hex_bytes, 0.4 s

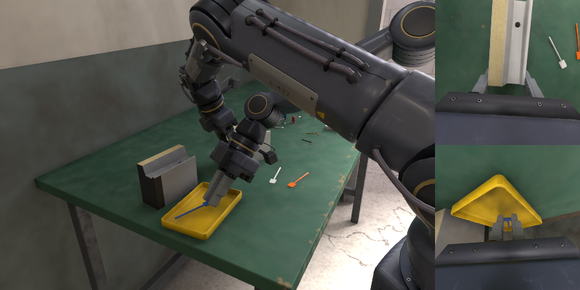R -31 376 574, -54 78 -32, 50 -1 -87, 14. L 18 342 788, 33 93 19, 51 0 -86, 56. Camera 405, -2 40 92, 100 5 0

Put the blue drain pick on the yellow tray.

8217FC8307FC7FE7DEC36800800800800800800956
